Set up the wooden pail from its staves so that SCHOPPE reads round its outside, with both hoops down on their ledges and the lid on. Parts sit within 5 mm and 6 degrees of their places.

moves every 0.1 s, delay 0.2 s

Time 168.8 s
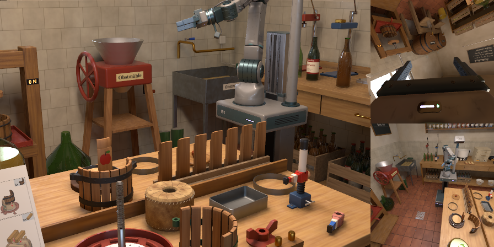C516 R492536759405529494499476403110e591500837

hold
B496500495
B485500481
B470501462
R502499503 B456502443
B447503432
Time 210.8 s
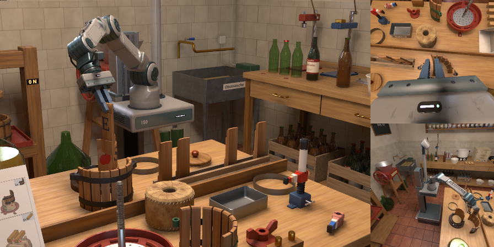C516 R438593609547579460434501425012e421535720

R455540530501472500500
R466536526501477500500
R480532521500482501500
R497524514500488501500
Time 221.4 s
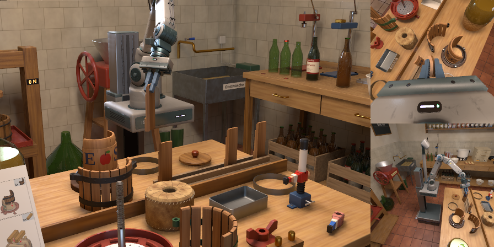C516 R469584652476578443408500539012e475502765

R441490488500487500500
R442491489500487500500
R443494489500487501500
R443498489500485501500
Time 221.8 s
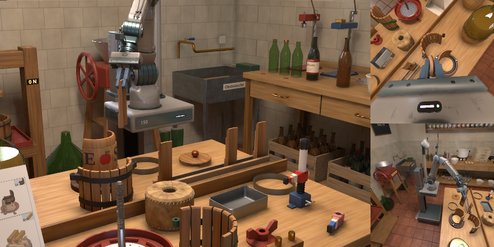C516 R445580647488578439402501521012e460500764

R447509489500483500500
R452522490500479500500
R460539491500476500500
R467552492500473500500
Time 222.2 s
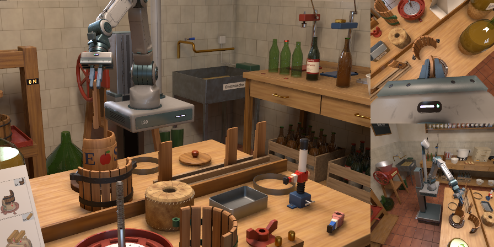C516 R421581642502579438400501498012e447502757

R473559493499473500500
R477558494499473500500
R485551493500478500500
R493543491500483500500
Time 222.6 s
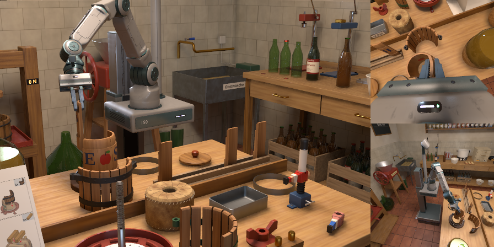C516 R408601638524578443407501463012e428511745

R503532490500489500500
R508522491
R509512493500498501500
R508506494
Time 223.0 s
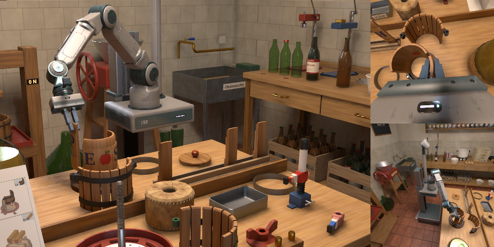C516 R406617635537578449417502444012e415524734

R504503497
R502501499
hold
hold
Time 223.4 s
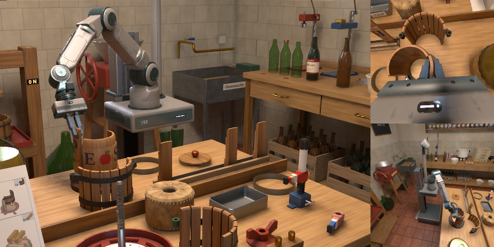C516 R409620633536578450418501443012e415526731

R500500500500501500500
R501502499500503499500
R502503498501505499500
R502504497501506499500
R504503497500501500500
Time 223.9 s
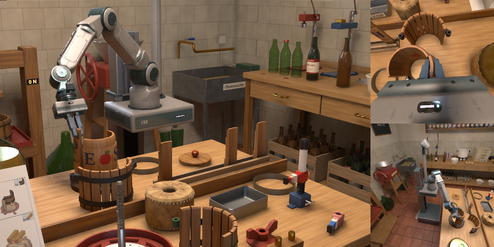C516 R409620633536578449416502445012e416526731

R505503499500496500500
R504503499500495500500
R502505500
R500506500
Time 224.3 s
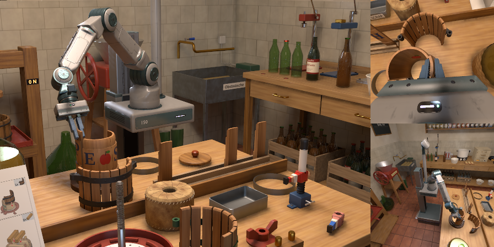C516 R410622632536578449417503445012e416527730

R500506501
R500505500
R501505500500499500500
R500506500
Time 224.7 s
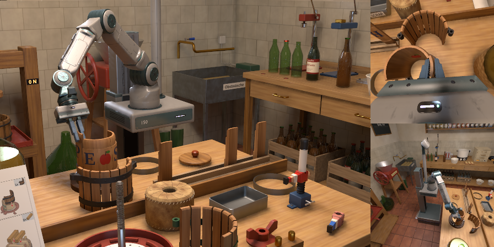C516 R411624632536578450417503444012e415528729

R501506500500499500500
R501506500
R501506500500499500500
R501506500500499500500
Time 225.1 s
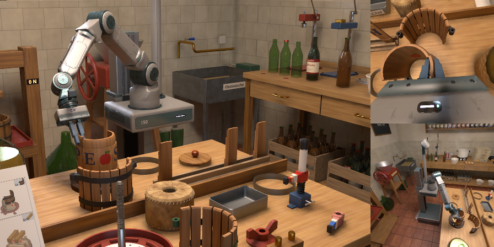C516 R411626632537578450418503443012e414530729

R500504500
hold
hold
hold
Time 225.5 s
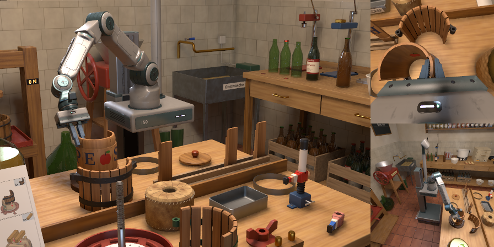C516 R411628632537578450418502442013e414531728

R501501499500500500518
hold
hold
R500500500
hold
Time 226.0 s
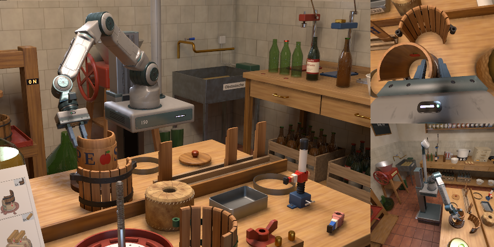C516 R411629631537578450418502442030e414531728

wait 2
R500494500
R501488500
R504478501
R509471503500502500500
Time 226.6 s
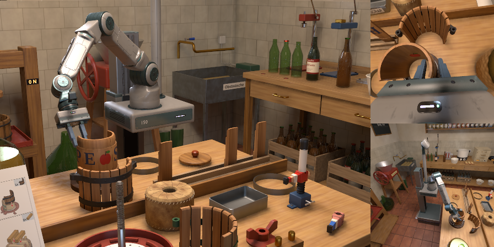C516 R411627631537578450418502442031e414531728

R519462506500505501500
R528458510501508501500
R540455513501510501500
R546456514501512501500
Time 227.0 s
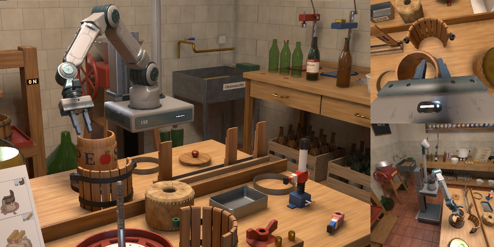C516 R416615633534578448416502446031e419524732

R550456515501512501500
R552457516501513500500
R551457517502513500500
R552458517502513500500
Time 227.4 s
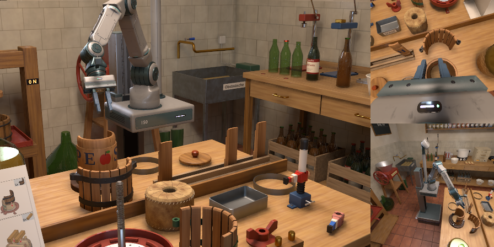C516 R434598639525580445408501460031e435510744

R553462517502513501500
R554470517501514500503
R557481519501514500500
R559491521501514500500
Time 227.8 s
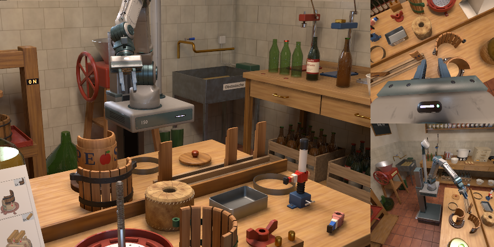C516 R455582646514581443403501477031e451501759

R562501522501513500500
R564507522500513500500
R565510523500513500500
R566511523500514500500
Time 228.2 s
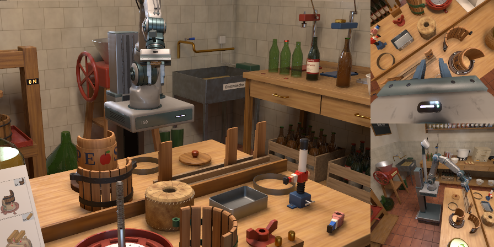C516 R479579654503581442400501496034e460499768

R565511523501514500500
R564512523501514499500
R563513524500515499500
R562516525500516500500
